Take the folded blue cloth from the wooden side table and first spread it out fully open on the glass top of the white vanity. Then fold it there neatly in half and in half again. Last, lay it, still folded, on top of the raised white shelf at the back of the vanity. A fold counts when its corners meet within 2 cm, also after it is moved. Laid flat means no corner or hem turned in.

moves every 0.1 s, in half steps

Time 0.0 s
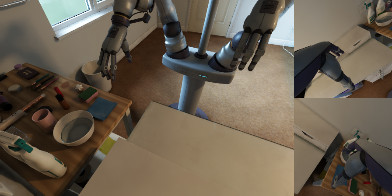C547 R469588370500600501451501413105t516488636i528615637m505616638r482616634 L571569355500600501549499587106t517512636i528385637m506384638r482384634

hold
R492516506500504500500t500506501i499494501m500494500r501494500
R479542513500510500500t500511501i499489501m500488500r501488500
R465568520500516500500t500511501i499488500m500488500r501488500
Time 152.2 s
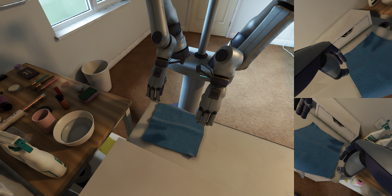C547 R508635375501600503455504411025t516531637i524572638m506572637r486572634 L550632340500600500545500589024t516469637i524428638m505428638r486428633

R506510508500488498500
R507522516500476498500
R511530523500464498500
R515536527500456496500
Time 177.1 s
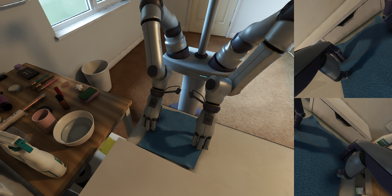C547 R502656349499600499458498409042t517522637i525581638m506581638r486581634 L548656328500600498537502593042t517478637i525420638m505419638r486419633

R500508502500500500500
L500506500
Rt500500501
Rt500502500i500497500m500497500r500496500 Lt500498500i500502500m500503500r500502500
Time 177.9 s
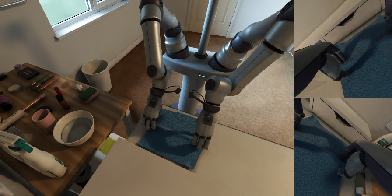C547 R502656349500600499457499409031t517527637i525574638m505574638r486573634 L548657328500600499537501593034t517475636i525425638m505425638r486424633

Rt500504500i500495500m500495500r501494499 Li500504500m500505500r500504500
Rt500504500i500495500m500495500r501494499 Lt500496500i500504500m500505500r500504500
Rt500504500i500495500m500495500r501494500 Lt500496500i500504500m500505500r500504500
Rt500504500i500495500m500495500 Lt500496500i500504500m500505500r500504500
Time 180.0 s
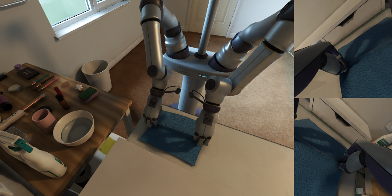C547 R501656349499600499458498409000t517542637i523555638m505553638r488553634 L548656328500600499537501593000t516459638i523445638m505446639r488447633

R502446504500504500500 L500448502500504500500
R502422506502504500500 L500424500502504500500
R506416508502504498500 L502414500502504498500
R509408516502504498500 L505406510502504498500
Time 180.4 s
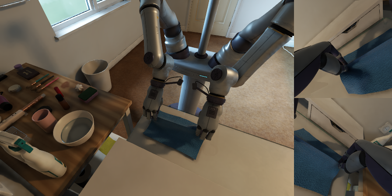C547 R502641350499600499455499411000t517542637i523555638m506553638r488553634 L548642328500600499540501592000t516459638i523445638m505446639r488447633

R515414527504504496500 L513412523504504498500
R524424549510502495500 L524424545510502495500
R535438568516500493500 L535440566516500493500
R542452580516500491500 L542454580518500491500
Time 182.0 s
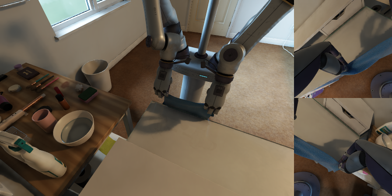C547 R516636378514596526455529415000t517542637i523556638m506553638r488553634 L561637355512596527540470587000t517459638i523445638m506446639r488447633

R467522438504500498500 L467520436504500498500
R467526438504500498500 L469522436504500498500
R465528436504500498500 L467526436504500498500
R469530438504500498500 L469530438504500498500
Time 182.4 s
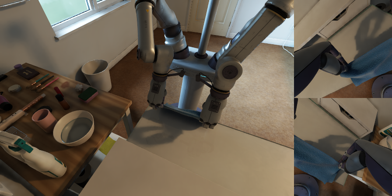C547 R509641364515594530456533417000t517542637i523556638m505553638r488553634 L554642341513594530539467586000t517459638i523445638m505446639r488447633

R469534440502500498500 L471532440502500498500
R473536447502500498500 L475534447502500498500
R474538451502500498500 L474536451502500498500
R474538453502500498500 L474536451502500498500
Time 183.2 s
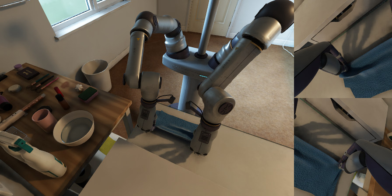C547 R498654343517593533457538418000t517542637i523556638m506553638r488553634 L544655320515593534539462584000t517459638i523445638m506446639r488447633

hold
hold
hold
R506476508494500504500 L506476508494500502500
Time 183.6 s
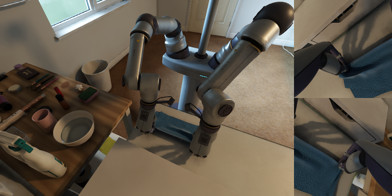C547 R498654342517593533457537418000t517542637i523556638m506553638r488553634 L543655319515593534539463584000t517459638i523445638m506446639r488447633

R511450519488500505500 L511450519486500505500
R515432529484500507500 L514432531484500509500
R518426539484500509500 L518428539484500509500
R524422545484500509500 L524424545484500507500
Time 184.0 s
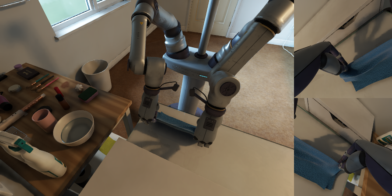C547 R501641348512597522455525414000t517542637i523555638m505553638r488553634 L546641325511597523540475588000t517459638i523445638m506446639r488447633

R526426549486500507500 L525426551484500507500
R529432558488500507500 L529430558486500507500
R533442564488500507500 L533444564488500507500
R537456570490500505500 L537460568490500505500
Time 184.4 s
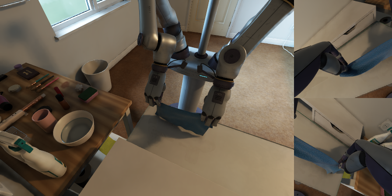C547 R507626360506599511454512412000t517542637i523555638m505553638r488553634 L552627337506599511541487590000t517459638i523445638m506446639r488447633

R537472570494500504500 L537472570494500504500
R531482562496500504500 L531480564496500504500
R524486549498500502500 L524486549496500504500
R515492529 L515494527
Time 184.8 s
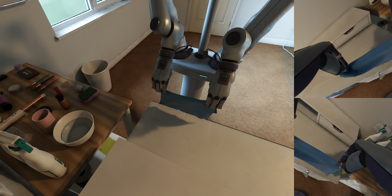C547 R513621373503600506454507412000t517542637i523555638m505553638r488553634 L559621350502600506541493591000t517459638i523445638m506446639r488447633

R506498508500500500500
hold
hold
hold
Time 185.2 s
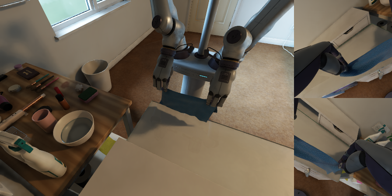C547 R514621374503600506454507412000t517542637i523555638m506553638r488553634 L560621351502600506541493591000t517459638i523445638m506446639r488447633

hold
hold
hold
hold
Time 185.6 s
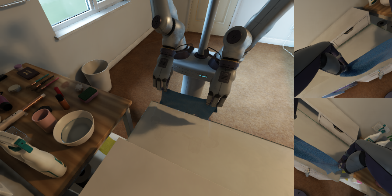C547 R514621374503600506454507412000t517542637i523555638m506553638r488553634 L560621351502600506541493591000t517459638i523445638m505446639r488447633

hold
hold
hold
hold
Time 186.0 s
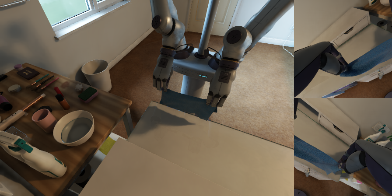C547 R514621374503600506454507412000t517542637i523555638m506553638r488553634 L560621351502600506541493591000t517459638i523445638m506446639r488447633

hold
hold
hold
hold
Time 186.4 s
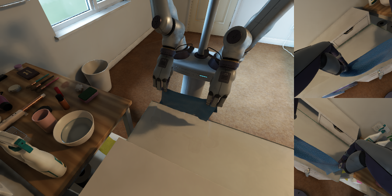C547 R514621374503600506454507412000t517542637i523555638m506553638r488553634 L560621351502600506541493591000t517459638i523445638m505446639r488447633

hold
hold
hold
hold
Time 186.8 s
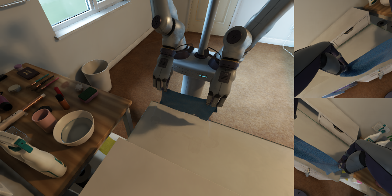C547 R514621374503600506454507412000t517542637i523555638m506553638r488553634 L560621351502600506541493591000t517459638i523445638m505446639r488447633

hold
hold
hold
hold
R509502518508500496500 L509502518508500496500
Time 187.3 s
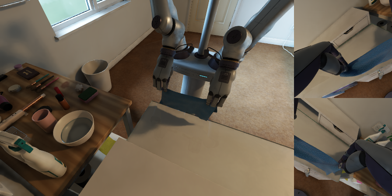C547 R514621374503600506454507412000t517542637i523555638m505553638r488553634 L560621351502600506541493591000t517459638i523445638m506446639r488447633

R520506539516500493500 L520506539516502491500
R526512549523500489500 L526512549523502489500
R526520549523500487500 L526522549525500487500
R518534537516500491500 L518536537516500491500
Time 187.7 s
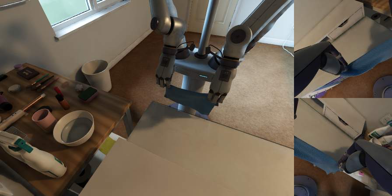C547 R519623384510597520455523414000t517542637i523555638m505553638r488553634 L565624361509597521541477588000t517459638i523445638m505446639r488447633

R509548520508500494500 L509548520508500494500
R498550496504500496500 L498548498
R487542479504500498500 L489542479502500498500
R480530459 L480530459502500500500
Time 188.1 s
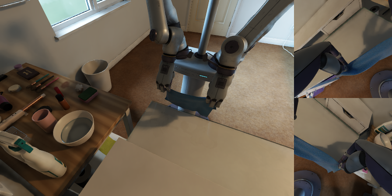C547 R520633385513596525455529415000t517542637i523556638m506553638r488553634 L565634362512596526540472587000t517459638i523445638m506446639r488447633

R475518449 L475518447502500500500
R471518444 L473516443
R469522442 L469522442
R469528442 L471528442
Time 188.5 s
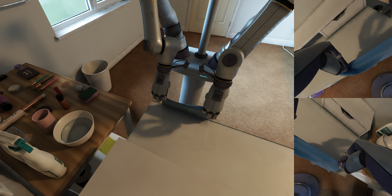C547 R514638373513596526455529415000t517542637i523556638m506553638r488553634 L559639350512596527540470587000t517459638i523445638m505446639r488447633

R471532444 L473530445
R473536445 L471532444
R475536449 L473534447
R474538451500500500500 L476538451500500500500
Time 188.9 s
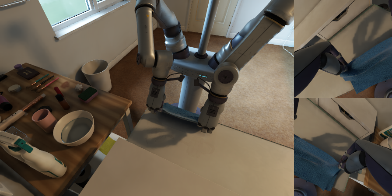C547 R508646361513596526456529415000t517542637i523556638m506553638r488553634 L553646338512596527540470587000t517459638i523445638m505446639r488447633

R476536455 L478536455
R476534457502500498500 L476532455502500498500
R478528459 L478526457
R480518461 L480518461
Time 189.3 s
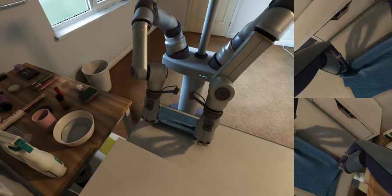C547 R502653351515595528456531416000t517542637i523556638m505553638r488553634 L548653328513595529540469586000t517459638i523445638m505446639r488447633

R484508467 L486510467
R489504479 L489504479
hold
hold
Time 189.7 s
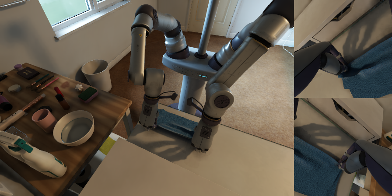C547 R500654347514595528456531416000t517542637i523556638m506553638r488553634 L546655324513595528540469586000t517459638i523445638m506446639r488447633

hold
Lm500494500r500495500
hold
Lm500494500r500495500
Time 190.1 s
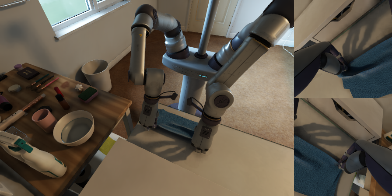C547 R500654347514595527456531416000t517542637i523556638m505553638r488553634 L546655324513595528540469586000t516457637i523444638m505441639r488443633

Lm500494500r500495500
R498500500 Lm500494500r499495500
Lm500494499r499495500
Lm500494499r499495499
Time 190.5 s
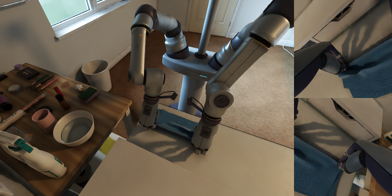C547 R500654347514595527456531416000t517542637i523556638m506553638r488553634 L546655324513595528540469586000t515455636i523443639m505434639r487437633

Lm500494499r499495499
Lm500494499r499494500
Lm500493500r499492501
Lm500494500r499492501
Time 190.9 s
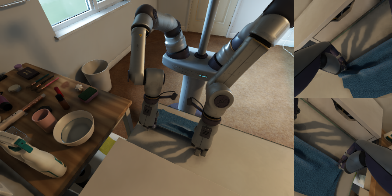C547 R500654347514595527456531416000t517542637i523556638m506553638r488553634 L546655324513595528540469586004t515454636i523443639m505426638r486429633

Lr499492501
Lr499492500
hold
hold
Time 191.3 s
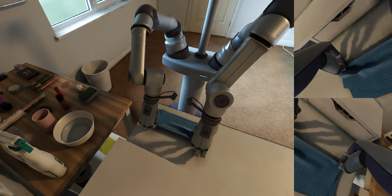C547 R500654347514595527456531416000t517542637i523556638m506553638r488553634 L546655324513595528540469586004t514453636i523442639m505422638r486419634

hold
R504484506496500502500 L502482504496500502500
R505466510494500504500 L505466510494500504500
R505460512492500506500 L507460512492500504500
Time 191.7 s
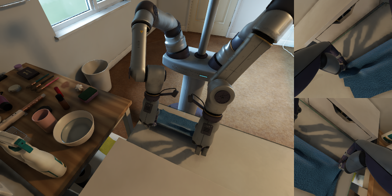C547 R501651348513596525455528415000t517542637i523556638m505553638r488553634 L546651325512596526540472587004t514452635i523442639m506422638r485419633

R505466510494500504500 L505466510492500504500
R504478506496500502500 L504478506
hold
hold
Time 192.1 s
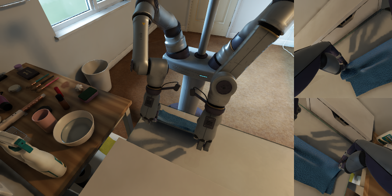C547 R501646349511597521455524414000t517542637i523555638m505553638r488553634 L547646326510597522541476588003t514452635i523442639m506422638r485419633

hold
R504474508498500502500 L504474508498500502500
R507446516496500502500 L509446516496500502500
R511428523494500504500 L513428521494500504500
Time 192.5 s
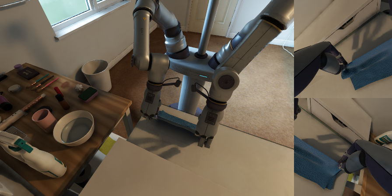C547 R502640350510598520455522414000t517542637i523555638m505553638r488553634 L548641328509597520541478588003t514452635i523442639m506422638r485419633

R515426527494500504500 L515426527494500504500
R524430543 L522432543
R529446560 L529448560
R536468572504500498500 L538468572502500498500
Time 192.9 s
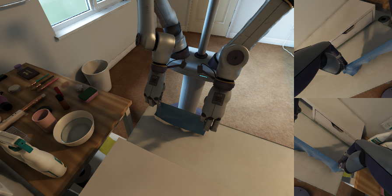C547 R507626360509598516454519413000t517542637i523555638m506553638r488553634 L552626337508598517541481589003t514452635i523442639m505422638r485418633

R542484582506500496500 L544486582506500496500
R544492586508500496500 L544494586508500496500
R544494586508500496500 L544496588508500496500
R538496576506500496500 L538496576506500496500
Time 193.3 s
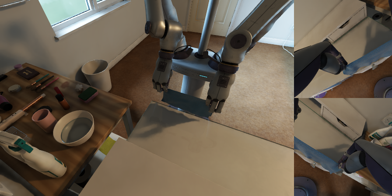C547 R516623378511597521455523414000t517542637i523555638m505553638r488553634 L561623355510597521541477588003t514452635i523442639m505422638r485418633

R531496562506500498500 L531498560
R518498533504500498500 L518500533504500498500
R505500510
hold
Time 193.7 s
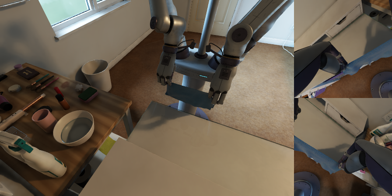C547 R520622386512597522455525414000t517542637i523555638m506553638r488553634 L566623363511597523541474588003t514452635i523442639m506422638r485418633

L500500500
hold
R500500500 L500500500
hold
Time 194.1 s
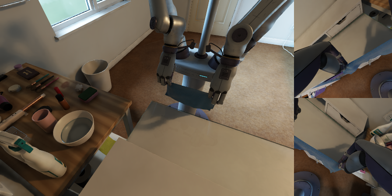C547 R520622386512597523455526415000t517542637i523555638m506553638r488553634 L566623363511597524541474588003t514452635i523442639m505422638r485418633

hold
hold
hold
hold
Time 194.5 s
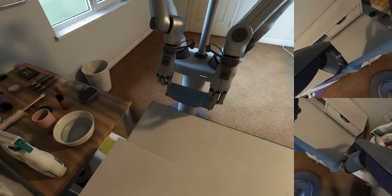C547 R520622386512597523455526415000t517542637i523555638m505553638r488553634 L566623363511597524541474588003t514452635i523442639m505422638r485418633

hold
hold
hold
hold
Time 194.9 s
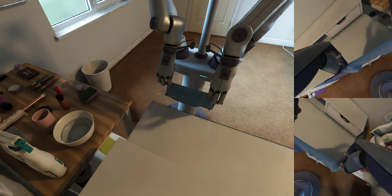C547 R520622386512597523455526415000t517542637i523555638m506553638r488553634 L566623363511597524541474588003t514452635i523442639m506422638r485418633

hold
hold
hold
hold
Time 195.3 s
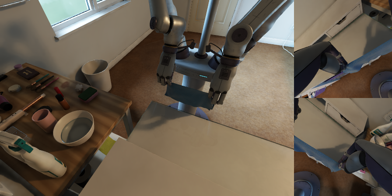C547 R520622386512597523455526415000t517542637i523555638m505553638r488553634 L566623363511597524541474588003t514452635i523442639m505422638r485418633

R502520504502500500500 L502520502
R502542504 L502542504502500498500
R500552500504500498500 L500552500504500498500
R494548492 L496548492
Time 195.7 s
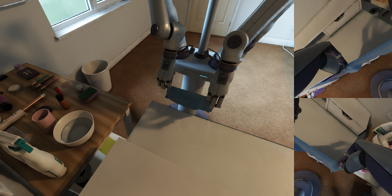C547 R521630387513596525455528415000t517542637i523556638m506553638r488553634 L566630364512596525540472587003t514451635i523442639m506422638r485418633

R485536473502500498500 L487536473502500500500
R476520455 L476520455
R471514446 L473514445502500500500
R473516445500500500500 L473514443502500498500
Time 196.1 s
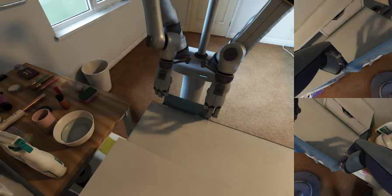C547 R516636378514596526455529415000t517542637i523556638m505553638r488553634 L562636356512596527540471587003t514451635i523442639m505422638r485418633

R471520442502500500500 L471518442
R469524440502500498500 L469522440502500498500
R469526440502500498500 L469524440
R469526442502500500500 L471526442502500500500
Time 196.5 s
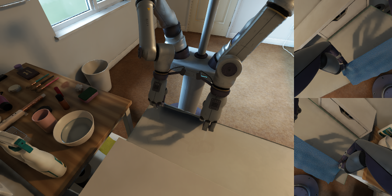C547 R510641366515595528456532416000t517542637i523556638m505553638r488553634 L555641343513595529540468586003t514451635i523442639m506422638r485418633

R471528442502500500500 L473528443502498498500
R471530446502500498500 L473530445
R474532453 L474530451500500500500
R474536453500500500500 L476534451502500500500
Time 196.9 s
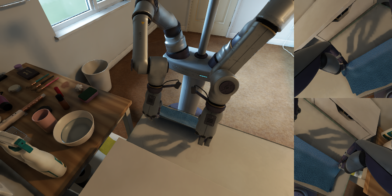C547 R504647354516594530456534417000t517542637i523556638m506553638r488553634 L549648331514594531539467586003t514451635i523442639m506422638r485418633

R476532457500500500500 L478530455
R478526459 L478524457500500498500
R480516461500500500500 L480514461
R484508469 L484508467
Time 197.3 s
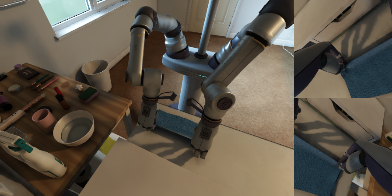C547 R499653345516594531456535417000t517542637i523556638m505553638r488553634 L545653322514594532539465585003t514451635i523442639m506422638r485418633

R491502482 L491504482
R496502494
L500500498
hold
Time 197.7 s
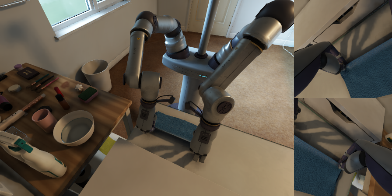C547 R498654342516594531456534417000t517542637i523556638m506553638r488553634 L543654319514594531539466585003t514451635i523442639m506422638r485418633

hold
L502498498490500503500
L504498498482500507500
L504500502479500511500
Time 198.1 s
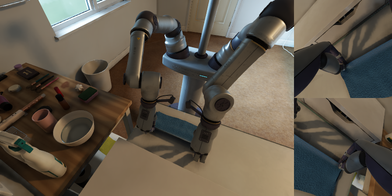C547 R498653342516594530456534417000t517542637i523556638m505553638r488553634 L544654319512596525540472587003t514451635i523442639m505422638r485418633

L502500504477500511500
L502502506477500511500
L502502508475500515500
L504502508473500517500
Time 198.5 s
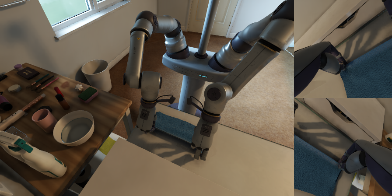C547 R498653342516594530456534417000t517542637i523556638m505553638r488553634 L544654319505600507541491591003t513451635i523442639m505422638r485418633

L502500506475502515500
L500500504479502511500
L500502502488500507500
hold
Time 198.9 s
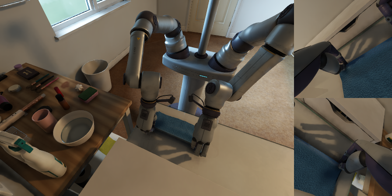C547 R498653342516594530456534417000t517542637i523556638m505553638r488553634 L544654320497600492542509590003t513451635i523442639m505422638r485418633

L500500500
hold
Lt505494497i499512495m500512500r501513500
Rt502520492i499492497m500499498r499506501 Lt504520502i501485498m500507500r501510500
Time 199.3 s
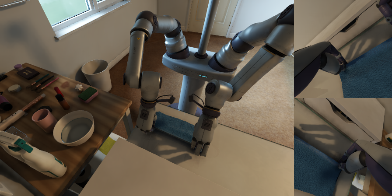C547 R498653342516594530456534417000t517542637i523556638m506553638r488553634 L543654320496600492542509590001t513452635i523442639m505429638r486426634

Rt500497499i501508500m500511500r498518502 Lt505529501i502477496m500498500r500501500
Rt500482500i502521500m500522500r498526501 Lt505534500i503467497m500488500r499490500
Rt500476501i502523499m500526500r498519500 Lt500515500i501487500
Rt500482501m500517500r499507498 Lt499502501i500499502
